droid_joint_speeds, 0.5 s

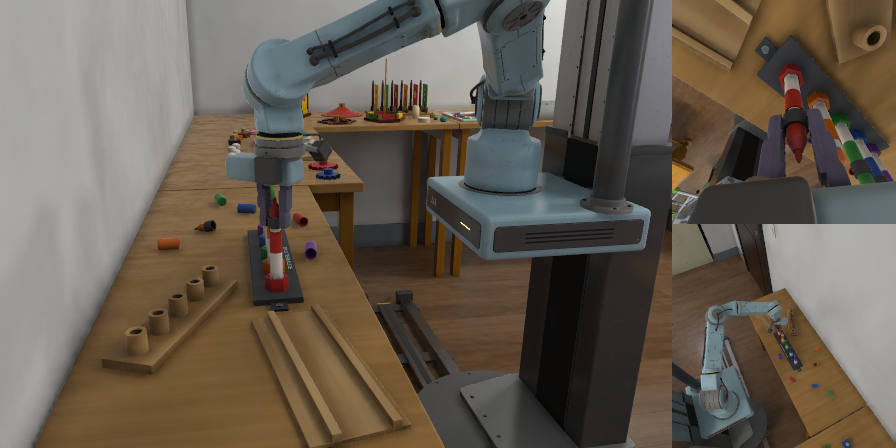R joints -67 61 -61 90 -101 -77 138, 539 313 119, 1 0 -100, 83 -55 0, 20. Torso joints 493. Base. Camera 595 1098 361, -16 -94 -30, -99 17 0

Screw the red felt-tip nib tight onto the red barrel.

[-0.01, 0.04, -0.04, -0.04, 0.05, -0.06, 0.85, 0.58, 0.001, 0.000, 0.000, 0.000]
